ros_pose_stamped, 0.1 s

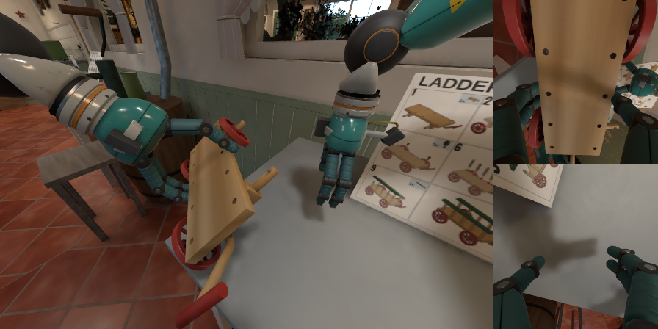R 455 -186 816, 0 0 -100, -94 33 0, 94, tips 0 -56 146, 12 55 147, -12 55 147. L 420 53 878, 14 -69 -71, 15 -69 71, 98, tips 0 59 146, 12 -56 147, -12 -56 147. Base. Head -3 36. Camera 197 -4 1050, 81 -4 -58, -5 -100 0
right_pose: {position: {x: 0.4551, y: -0.1862, z: 0.8157}, orientation: {x: -0.577, y: 0.817, z: 0.000, w: 0.002}}
right_gripper: {position: 0.0938}
right_thumb: {thumb_x: 0.0000, thumb_y: -0.0561, thumb_z: 0.1456}
right_index: {index_x: 0.0115, index_y: 0.0546, index_z: 0.1467}
right_middle: {middle_x: -0.0115, middle_y: 0.0549, middle_z: 0.1467}
left_pose: {position: {x: 0.4204, y: 0.0528, z: 0.8782}, orientation: {x: 0.918, y: 0.098, z: 0.038, w: 0.382}}
left_gripper: {position: 0.0980}
left_thumb: {thumb_x: 0.0000, thumb_y: 0.0594, thumb_z: 0.1460}
left_index: {index_x: 0.0115, index_y: -0.0556, index_z: 0.1467}
left_middle: {middle_x: -0.0115, middle_y: -0.0557, middle_z: 0.1467}
base: {forward: 0.0000, left: 0.0000, turn_left: 0.000}
head: {pan: -0.051, tilt: 0.620}

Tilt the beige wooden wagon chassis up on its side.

right_pose: {position: {x: 0.4544, y: -0.1869, z: 0.8160}, orientation: {x: -0.577, y: 0.817, z: 0.001, w: 0.003}}
right_gripper: {position: 0.0948}
right_thumb: {thumb_x: 0.0000, thumb_y: -0.0563, thumb_z: 0.1456}
right_index: {index_x: 0.0115, index_y: 0.0550, index_z: 0.1466}
right_middle: {middle_x: -0.0115, middle_y: 0.0556, middle_z: 0.1465}
left_pose: {position: {x: 0.4195, y: 0.0522, z: 0.8798}, orientation: {x: 0.918, y: 0.097, z: 0.039, w: 0.382}}
left_gripper: {position: 0.0827}
left_thumb: {thumb_x: 0.0000, thumb_y: 0.0337, thumb_z: 0.1460}
left_index: {index_x: 0.0115, index_y: -0.0343, index_z: 0.1468}
left_middle: {middle_x: -0.0115, middle_y: -0.0343, middle_z: 0.1468}
base: {forward: -0.0173, left: -0.0073, turn_left: -0.072}
head: {pan: -0.053, tilt: 0.619}
